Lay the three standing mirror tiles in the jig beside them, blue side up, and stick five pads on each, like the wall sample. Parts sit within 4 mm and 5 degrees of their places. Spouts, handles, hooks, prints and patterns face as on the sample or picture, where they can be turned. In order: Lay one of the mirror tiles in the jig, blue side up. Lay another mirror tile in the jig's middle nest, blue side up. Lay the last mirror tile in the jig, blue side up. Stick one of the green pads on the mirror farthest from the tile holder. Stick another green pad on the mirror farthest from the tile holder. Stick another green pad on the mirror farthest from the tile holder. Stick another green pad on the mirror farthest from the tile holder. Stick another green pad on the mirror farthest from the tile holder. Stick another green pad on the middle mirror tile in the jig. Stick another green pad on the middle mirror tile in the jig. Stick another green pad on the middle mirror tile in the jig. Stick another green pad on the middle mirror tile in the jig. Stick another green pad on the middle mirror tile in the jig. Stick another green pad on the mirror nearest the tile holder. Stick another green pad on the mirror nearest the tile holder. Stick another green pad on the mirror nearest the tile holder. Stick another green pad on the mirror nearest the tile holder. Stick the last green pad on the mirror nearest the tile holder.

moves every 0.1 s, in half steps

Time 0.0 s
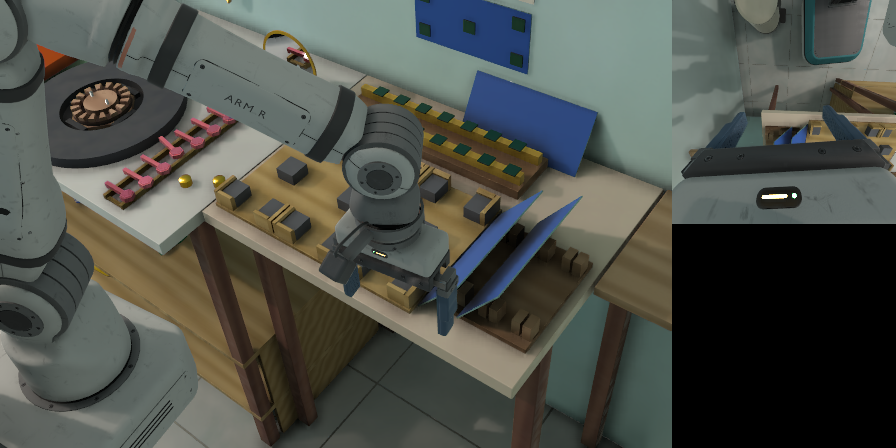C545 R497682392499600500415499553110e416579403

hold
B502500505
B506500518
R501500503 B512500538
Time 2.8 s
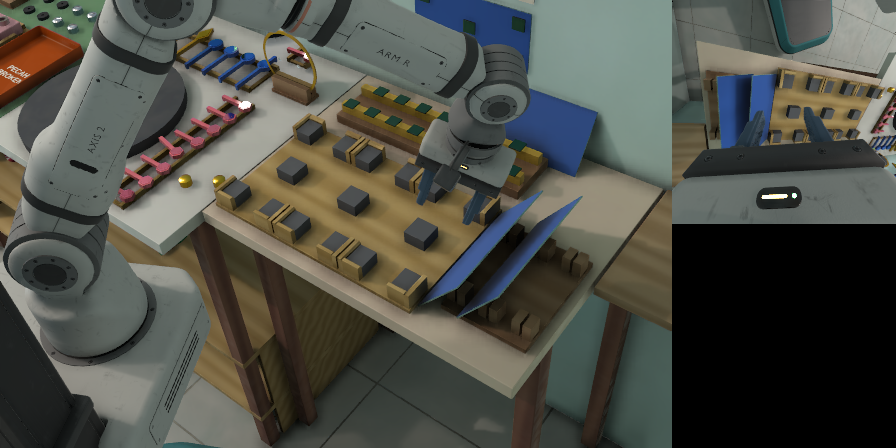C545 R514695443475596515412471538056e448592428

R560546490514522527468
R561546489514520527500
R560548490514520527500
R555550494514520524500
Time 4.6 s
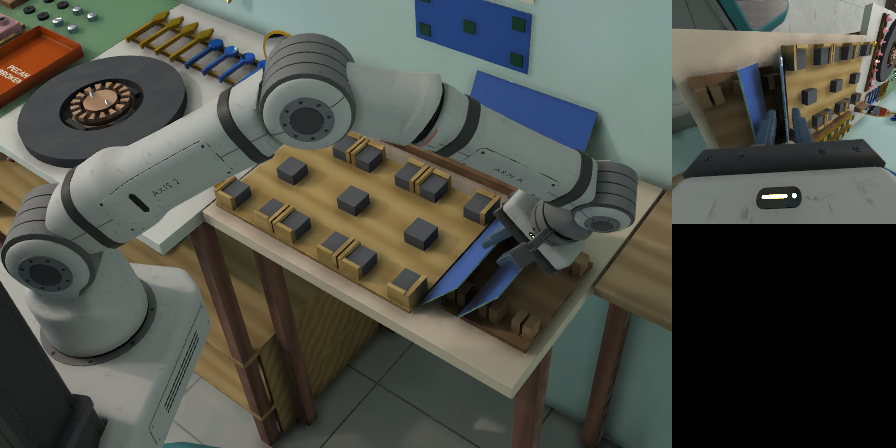C545 R531719443452579539440438550018e478626422

R482526516
R484522513
R489516509
hold
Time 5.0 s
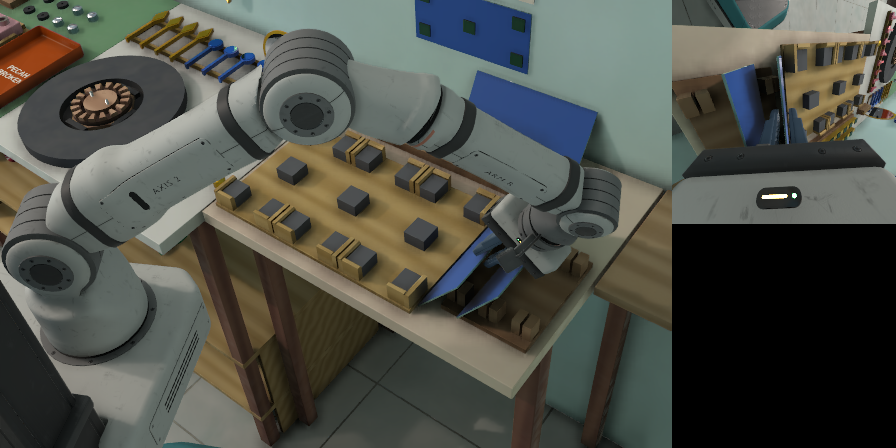C545 R528724446452579539440438550013e478625423

R499502502
R500500500498498499487
hold
R500500500500500500500
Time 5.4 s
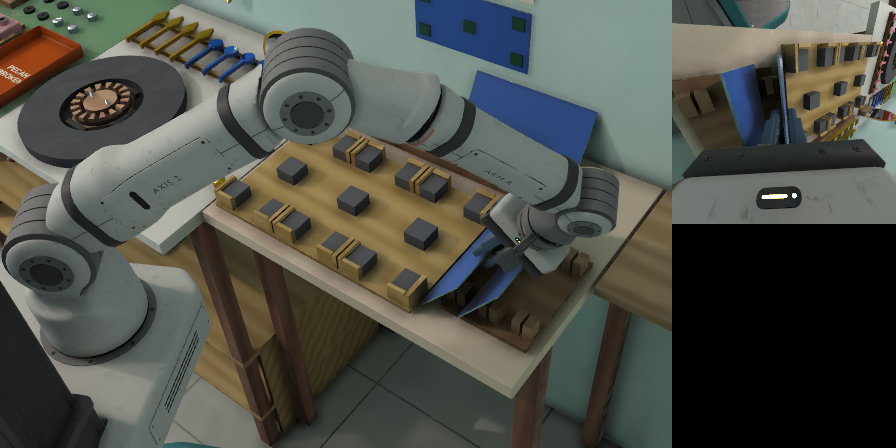C545 R528724446452579538439439550007e478625424

hold
hold
hold
R503488497
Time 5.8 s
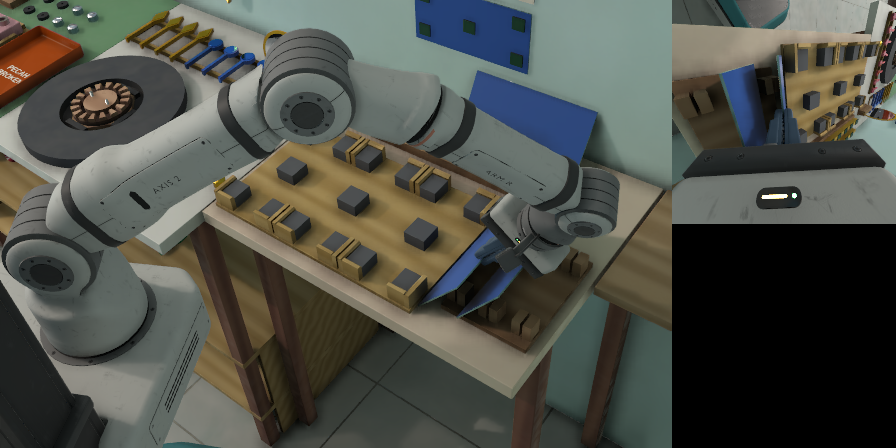C545 R528724446452579538439438550001e478625424

R504474495
R508450494
R507432495
R479436516
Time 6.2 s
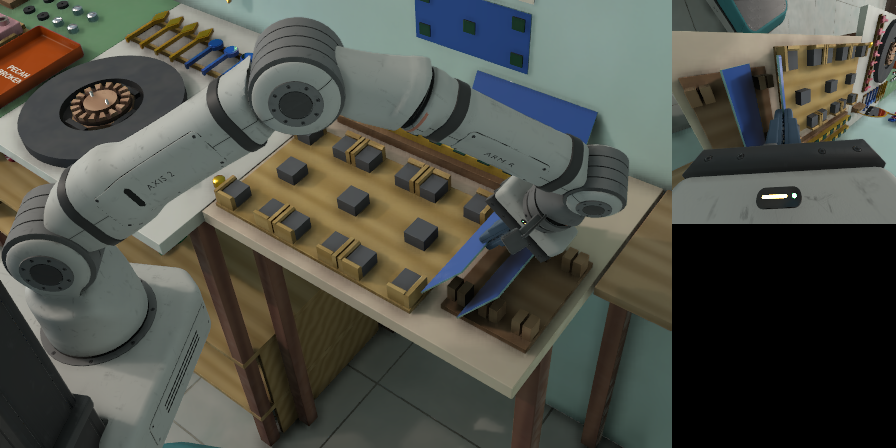C545 R529713445452579538439439551001e476621423

R444454542498500499500
R423470558
R419482560
R423492558500500500500
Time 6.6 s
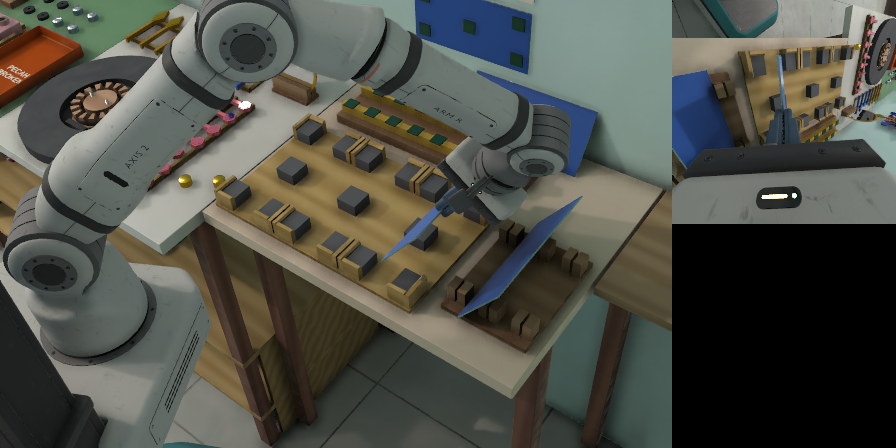C545 R515707456453580537439440551001e465607429

R428500555498500499500
R443512543
R460522529
R479524516
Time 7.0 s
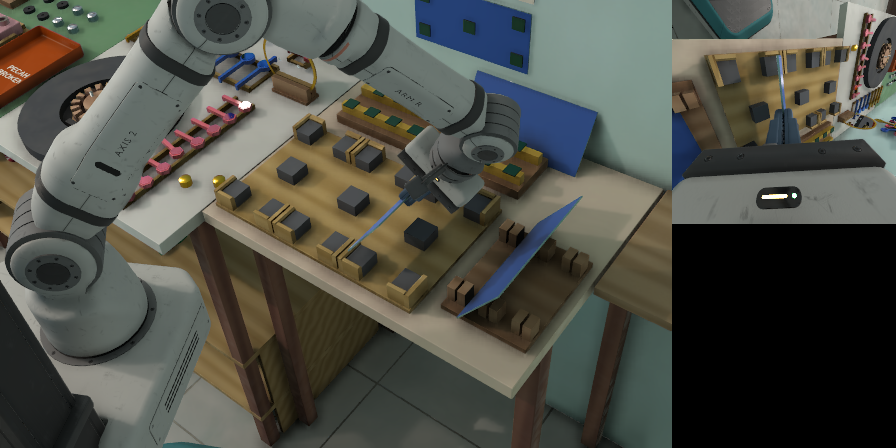C545 R502711466454581537438441552001e459602434

R492518506
R499510502
hold
hold
hold
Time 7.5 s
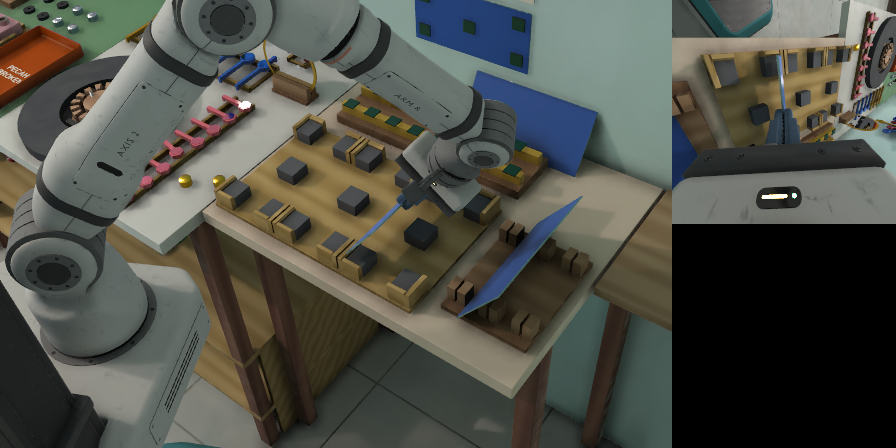C545 R501713466454581537438441552001e460602434

hold
R500506500501500498500
R502512501
R502514501
R502510501500500500533
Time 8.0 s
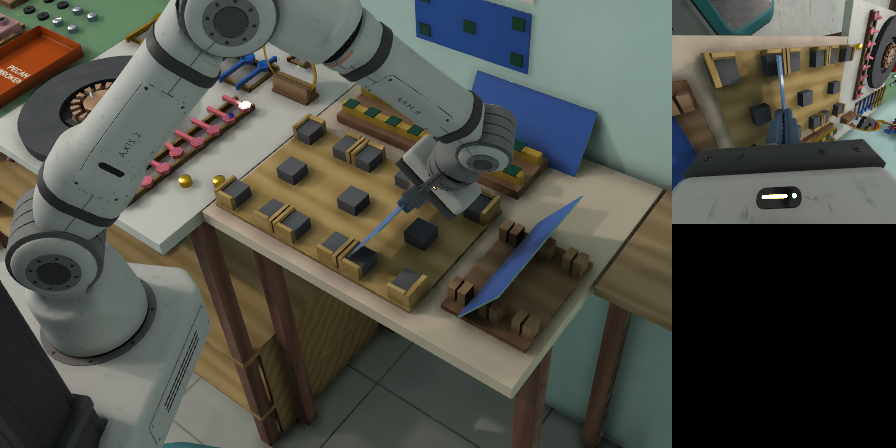C545 R501714467454581537438441552001e460603434

R500506500
hold
hold
hold
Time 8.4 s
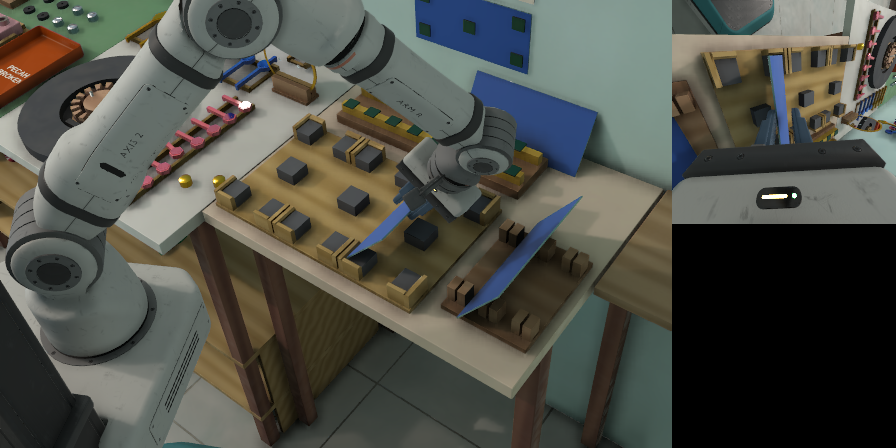C545 R501716467454581537438441552021e461604434

hold
R500500500
R505506497
R511516491
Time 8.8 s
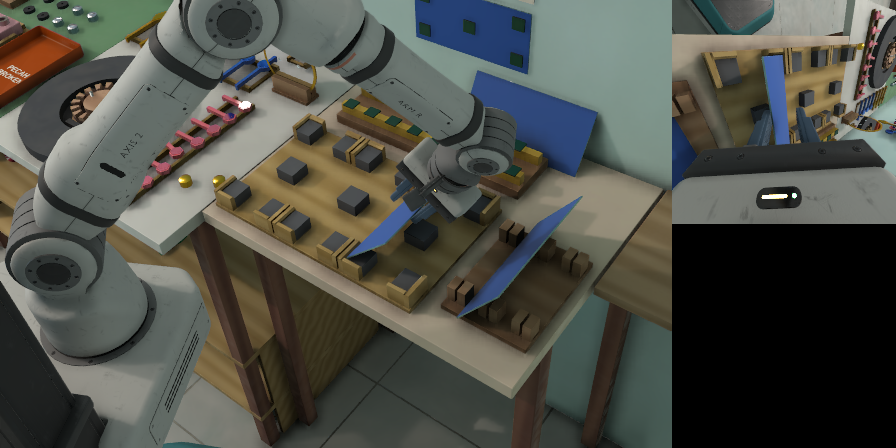C545 R502716466454581537438441552034e461604434

R518530484
R523542482
R523550482
R517554486
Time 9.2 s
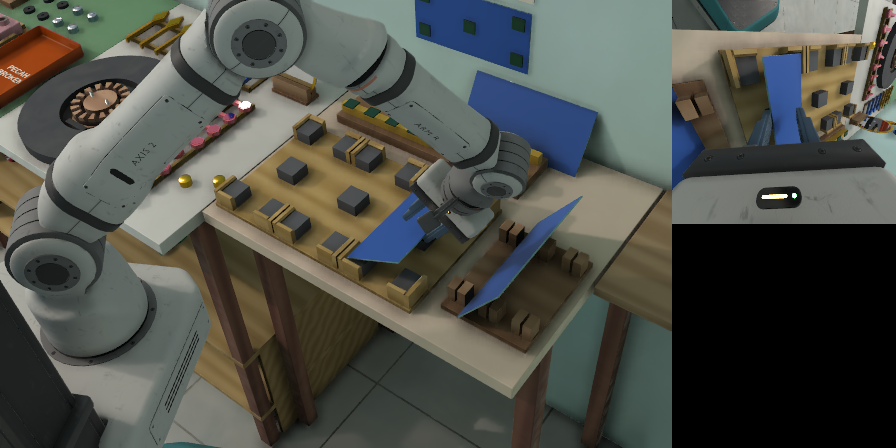C545 R506725463454581537438441552034e467610433

R512552489
R508546494
R505536497
R501528498
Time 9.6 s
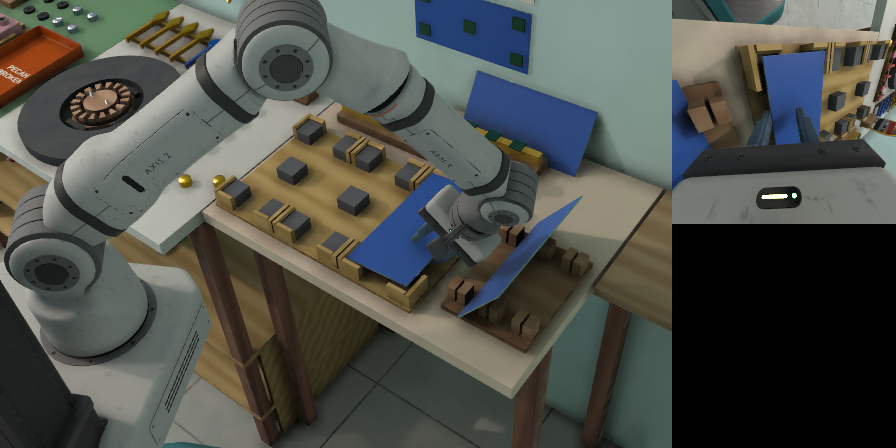C545 R508735461454581537438441552034e473617433

R498514499
hold
R500500500
R500500500
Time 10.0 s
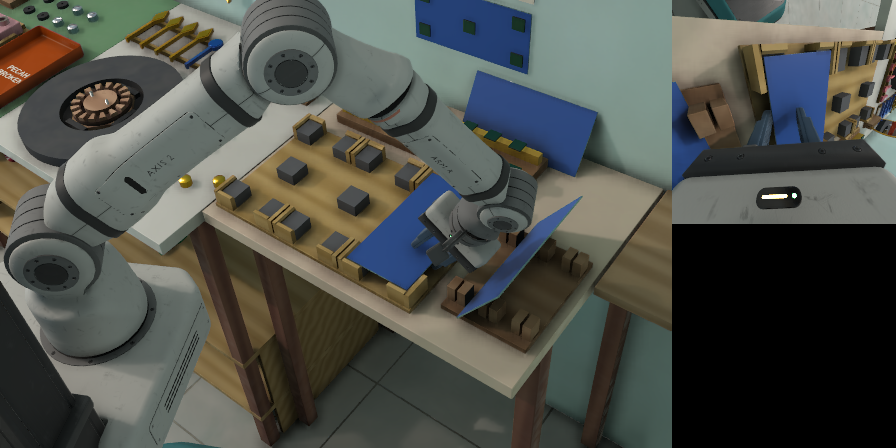C545 R508737461454581537438441552034e474618433

hold
hold
R507490495
R516476487
R530456476
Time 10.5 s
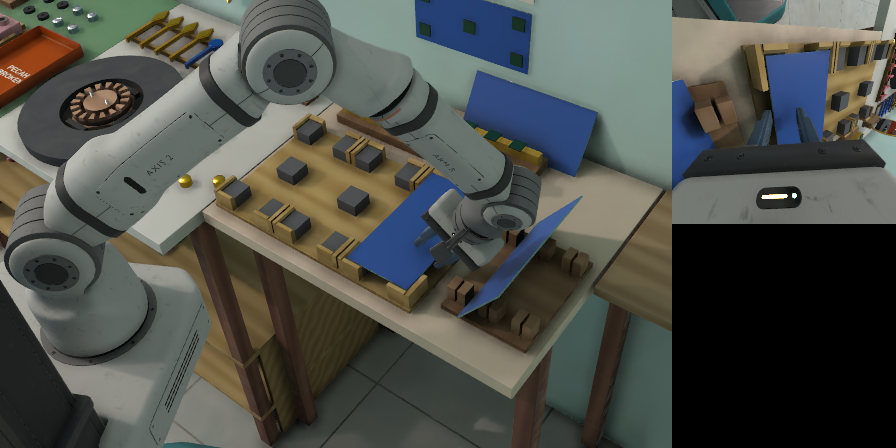C545 R509734460454581537438441552034e473618432

R544438466
R558432455
R571434450498500499489
R576440446
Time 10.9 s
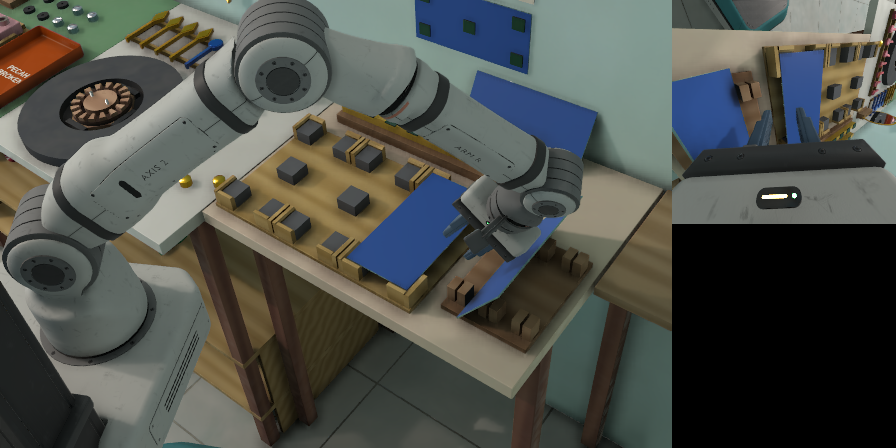C545 R522720451455581537437442552034e473617426

R579446446
R580456445
R579466446498500499500
R564488454
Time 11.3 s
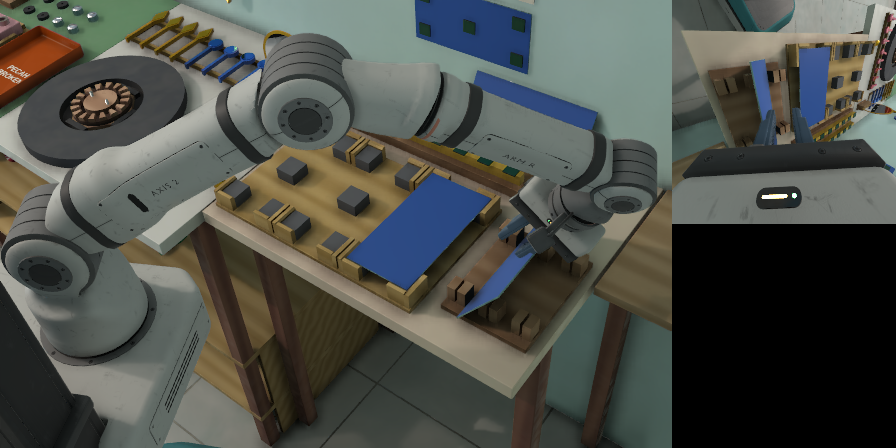C545 R537711440455581536437442552023e479627421

R544510469
R520520488
R503518503
R495510506
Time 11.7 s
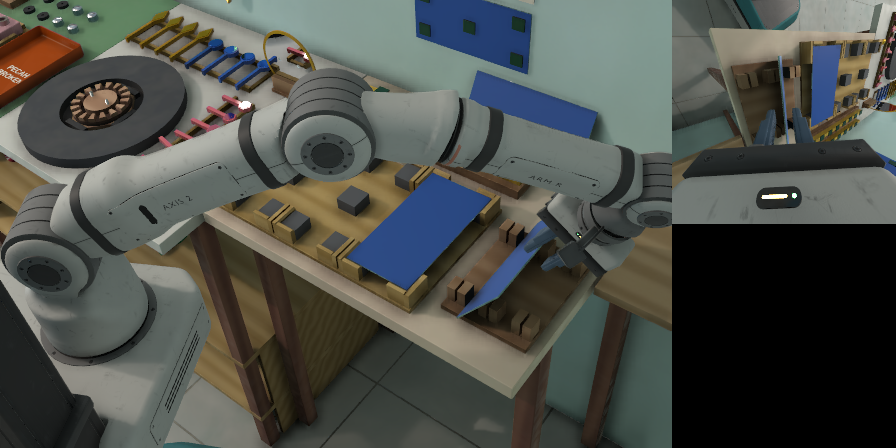C545 R545713435455582536437443552023e483635419

hold
hold
hold
hold
R497510503500500500496
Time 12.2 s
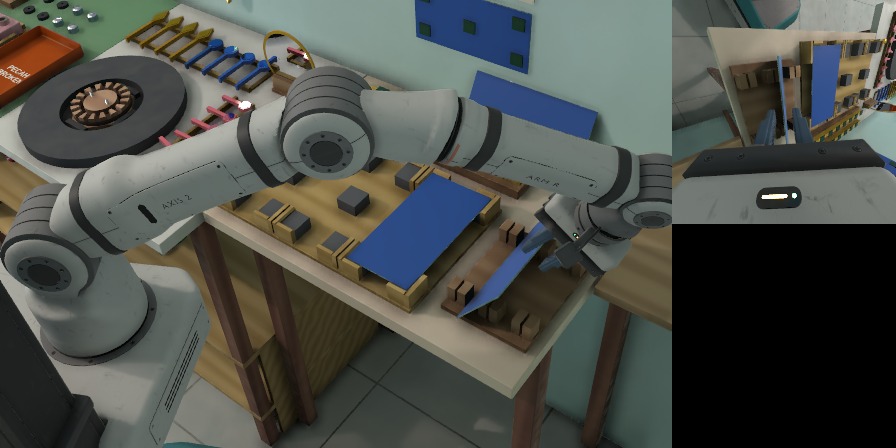C545 R545714435455582536437443552023e483634419

R494518508500500500489
R488526511
R486528514
R488524511
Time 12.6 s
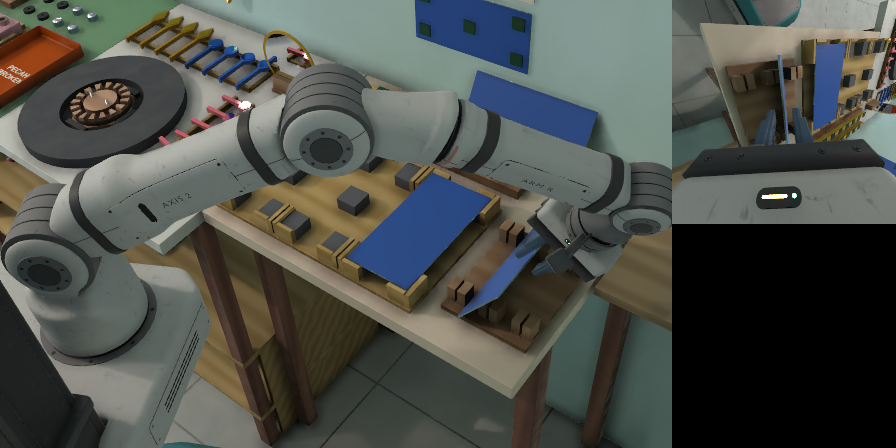C545 R542719437455582536437443552023e483634420

R492516506
hold
hold
R499500502500500500487
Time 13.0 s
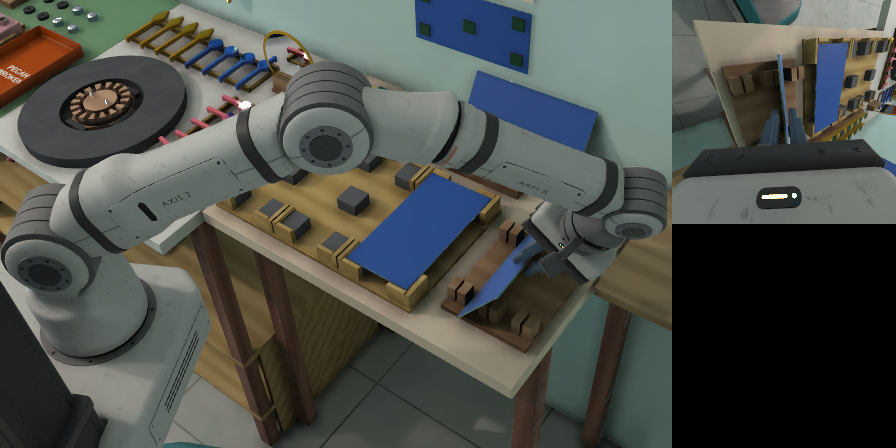C545 R541721438455582536437443552012e483634420

hold
hold
hold
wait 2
R503488497
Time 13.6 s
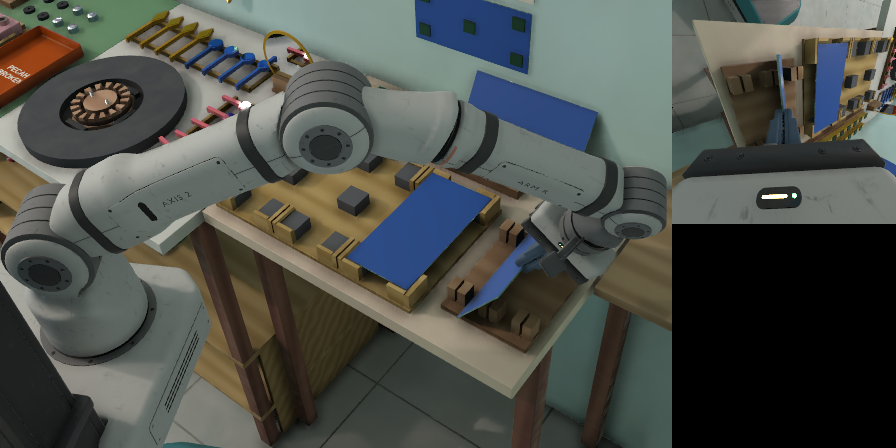C545 R541721438455582536437442552001e482633420

R504472495
R507446495
R501428498
R469440521
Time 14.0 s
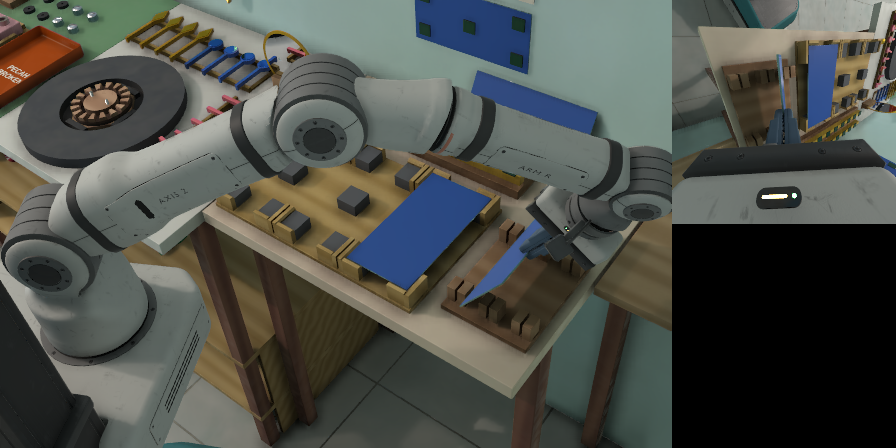C545 R542711438455582536437443553001e481630420

R433466549
R418484564
R415492564502500501500
R415498564
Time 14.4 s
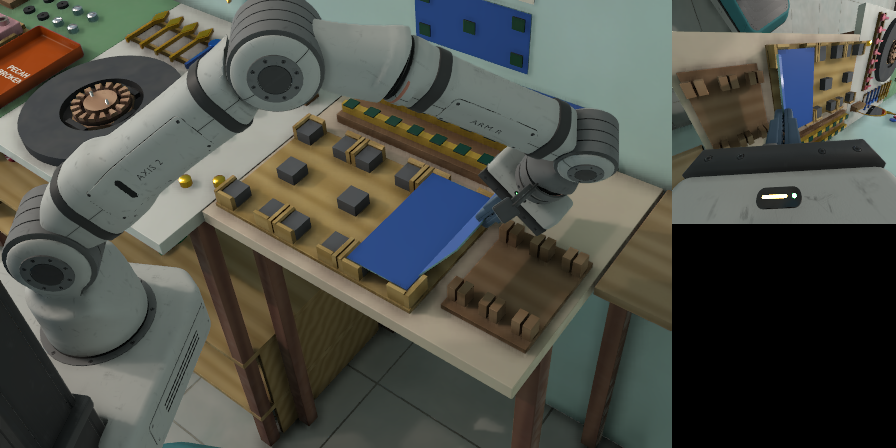C545 R526706450455582536437443553001e470613426

R415498564
R415496564
R416496563
R416498563
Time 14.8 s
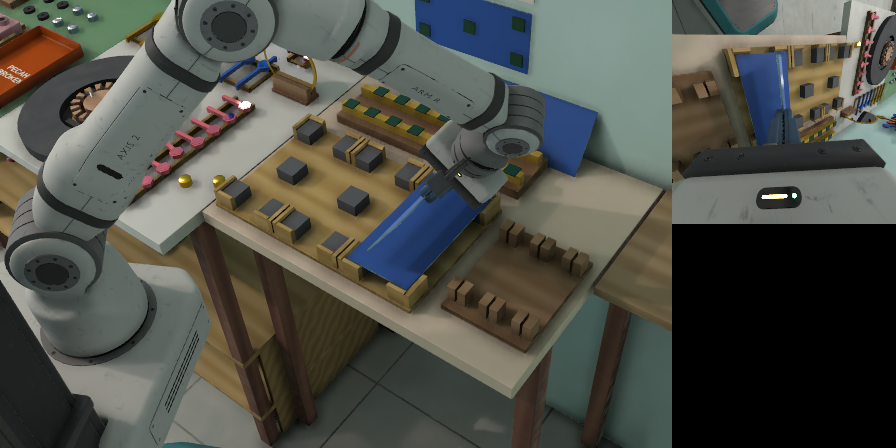C545 R507706464455582536437443553001e459602433

R415498564
R415498564503500503500
R415498564
R417502561
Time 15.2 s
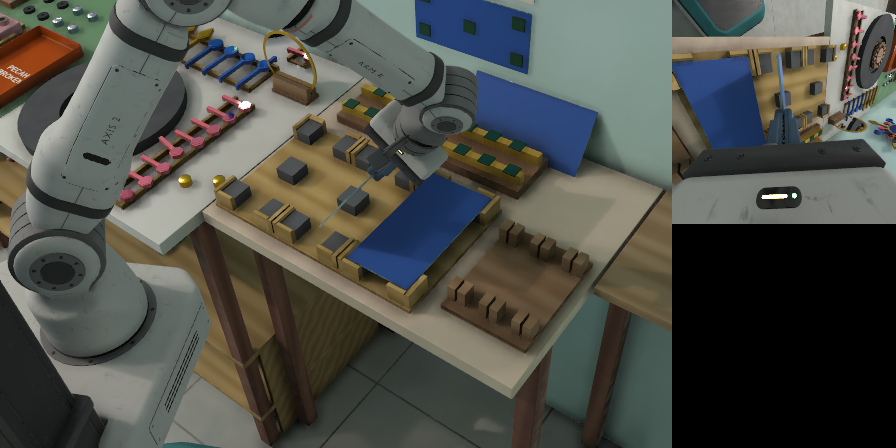C545 R489706478455581537438442552001e449594439

R423506558
R437516547
R456526534
R477526518
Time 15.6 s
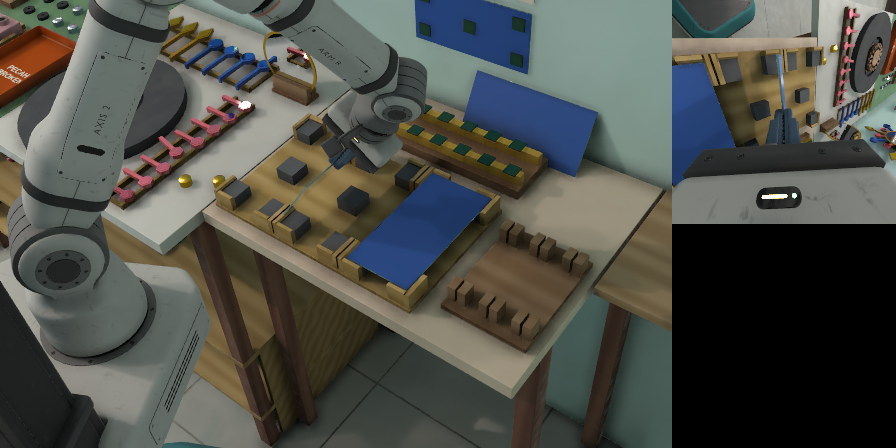C545 R476709488455581537438442552001e443592444

R492520506
R499510502
hold
R501500498
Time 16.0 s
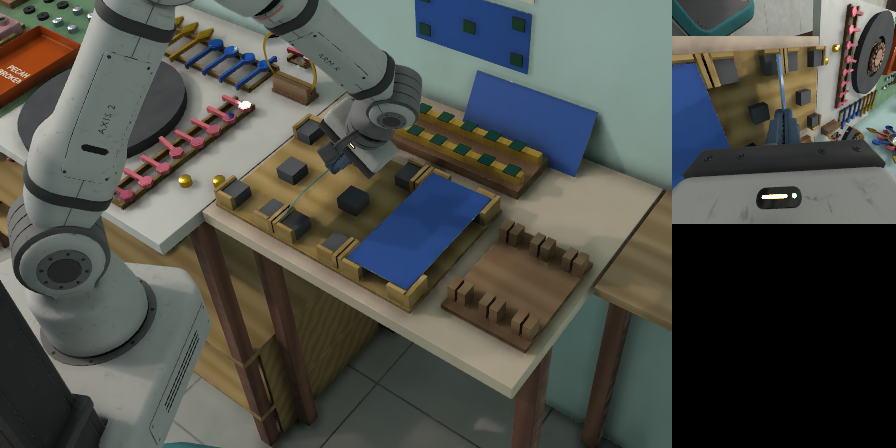C545 R474712489455581537438441552001e445593445

hold
hold
hold
R498506499
R498514499
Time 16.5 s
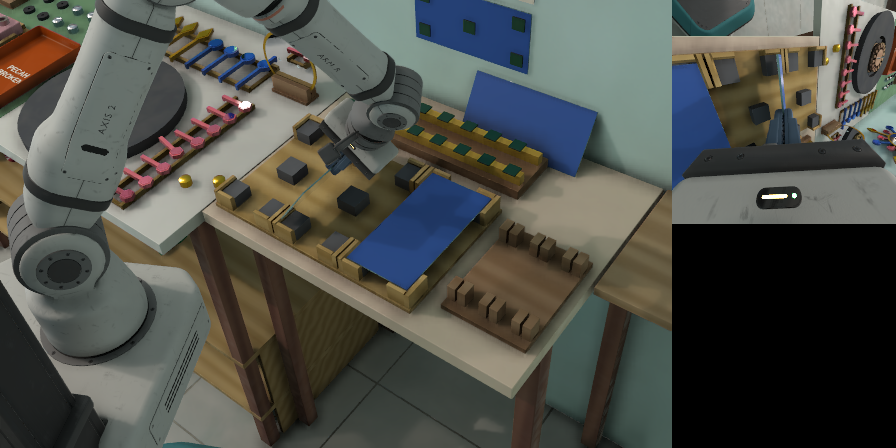C545 R474713489455581537438441552001e445593445

R500514500
R500510500499498502533
R500504500
R500502500500500500500
